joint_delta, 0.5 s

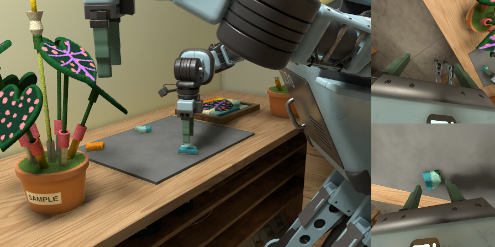R joints 79 56 -70 131 -114 94 84, 364 -228 65, 1 1 -100, -22 -98 -1, 60. L joints 129 48 -75 90 100 -115 45, 512 305 373, 0 -1 -100, 0 -100 1, 110. Torso joints 412. Base. Camera 412 973 470, -3 -96 -29, -100 4 -2

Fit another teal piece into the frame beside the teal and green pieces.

R482500493487483479495500
